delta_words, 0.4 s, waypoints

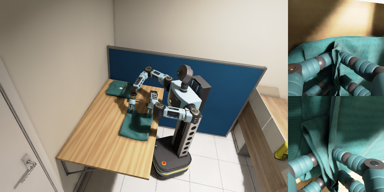R -35 1211 1255, -9 89 -45, -17 -46 -87, 2, tips 18 -17 129, 19 1 129, -19 7 131, -19 -11 131. L 151 1211 1209, -8 89 -46, -16 -46 -87, 2, tips 19 10 130, 19 -8 129, -19 -6 129, -19 11 129. Base. Camera 1259, 5 62 78, 100 -8 0

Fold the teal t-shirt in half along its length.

R up 2 near 2 tipaway 1 open 44t500487502i500530502m500524499r500479500 L near 1 tipaway 1 open 44t500520501i500477502m500475501r500520501 B500500500
